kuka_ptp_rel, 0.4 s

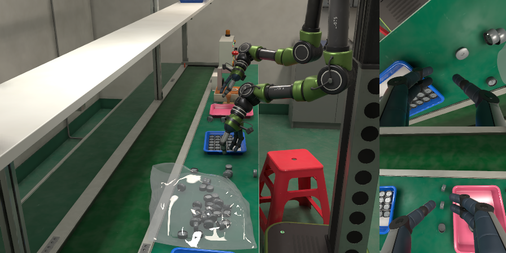R joints 38 -4 92 48 -99 36, 468 -352 152, 52 8 -85, 14 -99 0, 26, tips 0 -22 145, 12 21 147, -12 21 147. L joints -28 -12 89 -44 -69 -80, 406 130 62, 15 -6 -99, 57 82 4, 37, tips 0 27 146, 12 -27 147, -12 -26 147. Torso joints 776. Base. Camera 305 1668 749, 16 -92 -36, -99 -16 -2

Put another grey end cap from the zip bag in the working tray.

R: PTP_REL {A1 -0.05, A2 0.07, A3 -0.11, A4 -0.01, A5 0.05, A6 0.02}
R: GRIP(26.5)
L: PTP_REL {A1 4.33, A2 -3.10, A3 0.88, A4 3.08, A5 7.81, A6 13.40}
L: GRIP(36.5)
